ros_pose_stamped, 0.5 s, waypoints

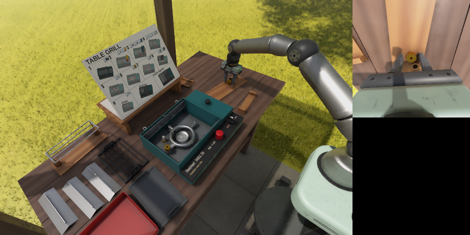R 681 -253 31, 0 0 -100, 100 0 0, 43. Base. Camera 258 635 775, 48 -46 -75, -74 -67 -7
pose: {position: {x: 0.6811, y: -0.2528, z: 0.0306}, orientation: {x: -0.706, y: -0.708, z: -0.002, w: 0.000}}
gripper: {position: 0.0430}
base: {forward: 0.0000, left: 0.0000, turn_left: 0.000}

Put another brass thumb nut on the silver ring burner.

pose: {position: {x: 0.6812, y: -0.2523, z: 0.0449}, orientation: {x: -0.704, y: -0.710, z: -0.002, w: 0.000}}
gripper: {position: 0.0000}
base: {forward: 0.0000, left: 0.0001, turn_left: 0.000}
